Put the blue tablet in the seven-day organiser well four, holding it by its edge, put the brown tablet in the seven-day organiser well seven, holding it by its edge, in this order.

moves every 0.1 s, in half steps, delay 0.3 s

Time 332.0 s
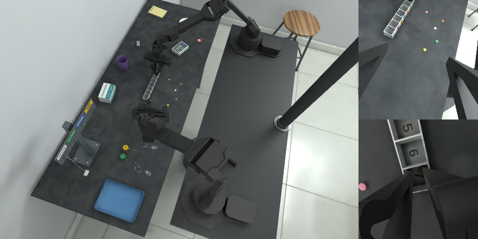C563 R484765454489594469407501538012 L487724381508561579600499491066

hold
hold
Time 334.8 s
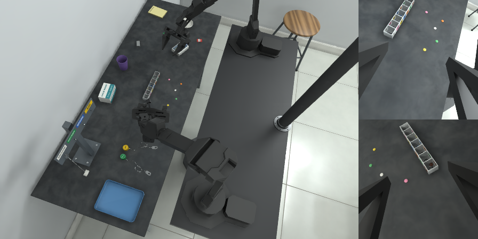C563 R498735470449561439426504567065 L487724381508561579600499491066

done
